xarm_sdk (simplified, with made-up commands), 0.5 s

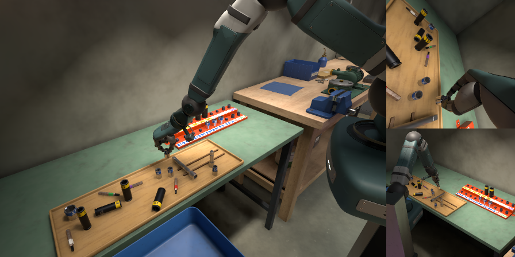R 655 44 98, 10 -25 -96, 91 41 -1, 3, tips 15 36 124, 15 62 125, 6 45 62. Base. Camera 239 556 554, 44 -75 -49, -87 -49 -3
arm.set_servo_cartesian([655.5, 43.9, 98.1, -179.6, 15.4, 114.1])
arm.set_gripper_position(24)
arm.move_thumb(15.4, 35.6, 124.3)
arm.move_index(15.3, 61.9, 125.1)
arm.move_middle(6.4, 44.6, 62.5)
base.move(0.0, 0.0, 0.0)

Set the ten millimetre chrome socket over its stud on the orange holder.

arm.set_servo_cartesian([687.9, -38.8, 104.2, -179.9, 15.9, 106.5])
arm.set_gripper_position(2)
arm.move_thumb(16.3, 44.8, 121.7)
arm.move_index(16.6, 52.9, 122.5)
arm.move_middle(6.4, 44.6, 62.4)
